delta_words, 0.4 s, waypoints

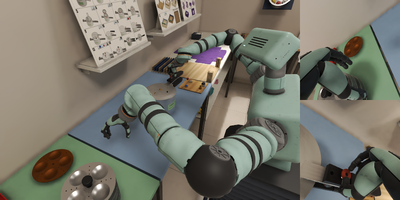R 115 518 1025, 0 100 0, -50 0 87, 8, tips 15 24 91, 15 52 91, 5 37 56. L -145 468 464, 0 100 0, 99 0 -11, 59, tips 12 -4 104, 18 -75 105, 3 -76 105. Base. Camera 685, -3 56 83, 100 5 0

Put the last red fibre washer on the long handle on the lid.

R right 2 down 2 near 1 tipnear 1 close 4t500502499i500498499m500500500 L right 0 cw 1 open 1t500500500i500501500m500500500 B499499500
